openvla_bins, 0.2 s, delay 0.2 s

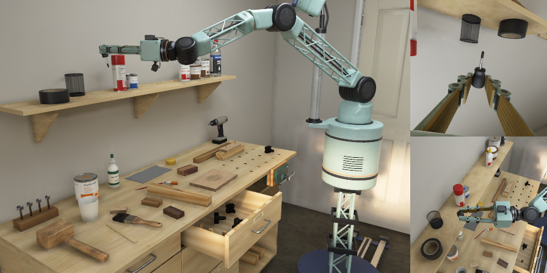R -409 -366 1504, -99 -6 16, -17 27 -95, 35. Base. Camera 1646, -1 -96 -26

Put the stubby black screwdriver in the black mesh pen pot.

128 128 128 128 128 128 36 106 136 128
